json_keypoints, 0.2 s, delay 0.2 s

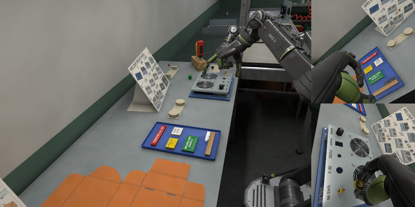R 489 -410 135, 2 2 -100, 51 86 3, 20, tips 16 27 125, 24 63 126, 6 62 125, -10 43 56, -22 41 51. L 398 265 331, -1 -1 -100, -100 1 1, 61, tips 14 -6 125, 19 -31 88, 4 -132 119, -9 -33 68, -19 -34 62. Base. Camera 312 1193 690, 35 -81 -47, -93 -36 -7
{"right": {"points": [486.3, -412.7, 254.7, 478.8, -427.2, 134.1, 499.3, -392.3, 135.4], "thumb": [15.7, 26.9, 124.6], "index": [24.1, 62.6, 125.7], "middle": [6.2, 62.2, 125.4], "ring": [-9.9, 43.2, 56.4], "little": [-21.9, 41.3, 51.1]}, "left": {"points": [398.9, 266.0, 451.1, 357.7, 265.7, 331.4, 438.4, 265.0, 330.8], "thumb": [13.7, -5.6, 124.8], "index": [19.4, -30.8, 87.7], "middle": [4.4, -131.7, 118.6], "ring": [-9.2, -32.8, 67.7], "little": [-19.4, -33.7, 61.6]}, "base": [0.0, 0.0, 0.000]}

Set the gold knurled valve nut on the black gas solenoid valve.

{"right": {"points": [489.4, -412.4, 253.1, 485.4, -420.6, 132.7, 498.6, -398.3, 133.5], "thumb": [16.5, 36.6, 122.5], "index": [23.1, 58.1, 124.6], "middle": [6.1, 58.1, 123.7], "ring": [-10.0, 43.3, 56.3], "little": [-21.4, 41.3, 51.4]}, "left": {"points": [402.5, 265.6, 449.8, 361.1, 265.3, 330.2, 442.0, 264.5, 329.5], "thumb": [13.8, -5.3, 124.8], "index": [19.4, -30.8, 87.6], "ring": [-9.7, -32.6, 67.1], "little": [-18.4, -33.8, 62.1]}, "base": [-29.0, -0.1, -0.001]}
